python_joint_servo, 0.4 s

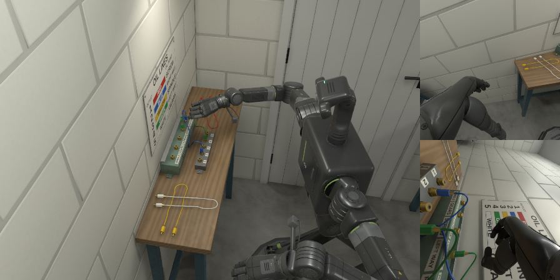R joints -14 69 20 115 87 -16 -69, 507 -405 162, 88 -19 -43, 37 83 40, 12, tips 17 28 107, 17 66 108, 6 44 74, -10 40 66, -22 39 59. L joints 99 99 -65 115 107 -77 26, 346 401 257, 0 -34 -94, -100 0 0, 96, tips 15 12 123, 21 -106 124, 4 -106 125, -13 -107 122, -28 -104 102. Torso joints 283. Base. Camera 522 955 1296, -6 -73 -69, -100 8 0
right.servo_j([-0.251, 1.204, 0.348, 2.005, 1.527, -0.283, -1.207])
right.gripper.move(0.012)
right.move_thumb(0.017, 0.028, 0.107)
right.move_index(0.017, 0.066, 0.108)
right.move_middle(0.006, 0.044, 0.074)
right.move_ring(-0.010, 0.040, 0.066)
right.move_little(-0.022, 0.039, 0.059)
left.servo_j([1.728, 1.736, -1.135, 2.009, 1.874, -1.348, 0.454])
left.gripper.move(0.096)
left.move_thumb(0.015, 0.012, 0.123)
left.move_index(0.021, -0.106, 0.124)
left.move_middle(0.004, -0.106, 0.125)
left.move_ring(-0.013, -0.107, 0.122)
left.move_little(-0.028, -0.104, 0.102)
torso.move(0.283)
base.move(0.000, 0.000, 0.000)

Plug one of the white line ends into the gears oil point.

right.servo_j([-0.018, 1.001, 0.224, 2.103, 0.896, -0.471, -0.601])
right.move_thumb(0.017, 0.028, 0.106)
right.move_little(-0.021, 0.039, 0.059)
left.servo_j([1.729, 1.736, -1.134, 2.009, 1.874, -1.349, 0.454])
